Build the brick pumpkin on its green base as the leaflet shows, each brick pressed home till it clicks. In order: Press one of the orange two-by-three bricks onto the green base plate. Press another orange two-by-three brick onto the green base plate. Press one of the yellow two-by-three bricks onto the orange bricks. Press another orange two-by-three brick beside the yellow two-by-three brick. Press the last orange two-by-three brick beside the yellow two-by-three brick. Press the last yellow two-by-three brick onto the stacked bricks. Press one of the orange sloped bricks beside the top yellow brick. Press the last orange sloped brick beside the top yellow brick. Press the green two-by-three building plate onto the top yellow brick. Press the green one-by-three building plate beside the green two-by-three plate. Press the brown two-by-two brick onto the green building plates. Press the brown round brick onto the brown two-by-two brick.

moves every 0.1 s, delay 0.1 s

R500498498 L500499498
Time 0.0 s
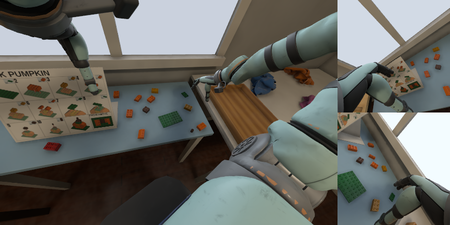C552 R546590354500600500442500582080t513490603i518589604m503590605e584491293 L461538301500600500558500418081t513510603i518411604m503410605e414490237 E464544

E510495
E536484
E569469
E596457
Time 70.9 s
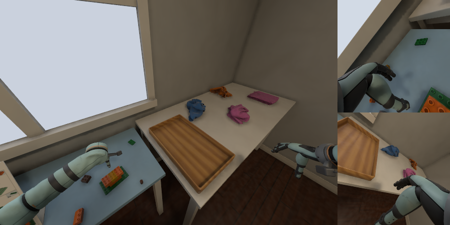C535 R607597311500600500499500600080t513490603i518589604m503590605e605499239 L411644343496600496551499414060t513497605i518424605m503424605e385599261 E499528

L461510524501511500500
L456502524502508498500
L454496524502505497500
L457496527502503497500
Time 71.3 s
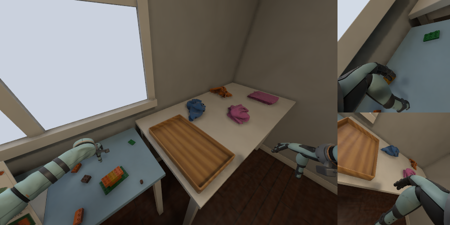C535 R607597311500600500499500600080t513490603i518589604m503590605e606499239 L392646355498600498540499408060t513497605i518424605m503424605e381592263 E499528

L463499530502502498500
L474503526502501499500
L485504519
L494503510
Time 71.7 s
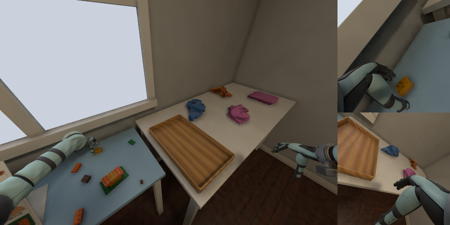C535 R607597311500600500499500600080t513490603i518589604m503590605e606499239 L380648366500600499538499407060t513497605i518424605m503424605e386590271 E499528

hold
hold
hold
L500504500t500497500i500503500m500503500
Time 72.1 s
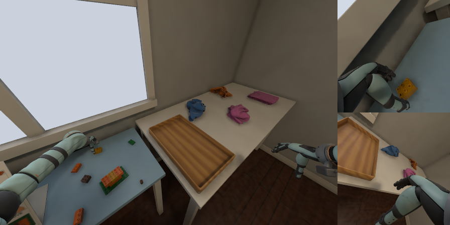C535 R607597311500600500499500600080t513490603i518589604m503590605e606499239 L380648367500600500538500407060t513497605i518424605m503424605e387590272 E499528

L501511501t500495500i500505500m500505500
L501514502
L502514501t500495500i500505500m500505500
L501511500t500496500i500505500m500505500
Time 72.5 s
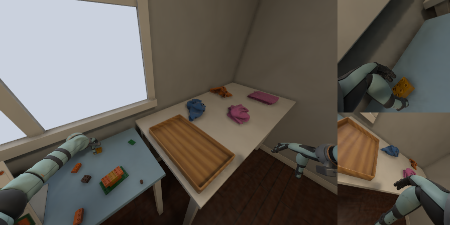C535 R607597311500600500499500600080t513490603i518589604m503590605e605499239 L380654368500600500538499407051t513493605i518429605m503429605e390592274 E499528

L500507499t500496500
Lt500497500m500501500
L500500499t501486498i500508499m500504499
L500499499t500498500i500502500m500501500
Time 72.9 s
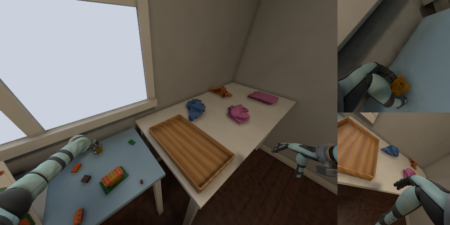C535 R607597311500600500499500600080t513490603i518589604m503590605e606499239 L380657368500600500538500407041t513487604i518434605m503433605e391593275 E499528

Lt500501500i500499500
hold
hold
Lt500495500i500505500m500504500
Lt500495500i500505500
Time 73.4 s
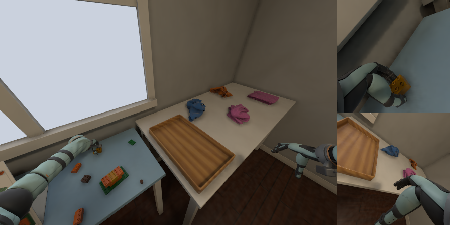C535 R607597311500600500499500600080t513490603i518589604m503590605e606499239 L380657368500600500538500407041t513487604i518434605m503434605e391593275 E499528

Li500505500m500505500
Lt500496500i500505500m500504500
Lt500496500i500505500m500504500
Li500505500m500504500
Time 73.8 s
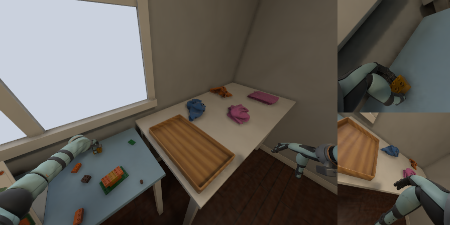C535 R607597311500600500499500600080t513490603i518589604m503590605e606499239 L380657368500600500538500407030t513482604i518440605m503439605e391593275 E499528

Lt499500500i500501500m500499500
Lt500490498i500506498m500502499
Lt502480494i499512496m500505498
Lt503473491i499516494m501508497
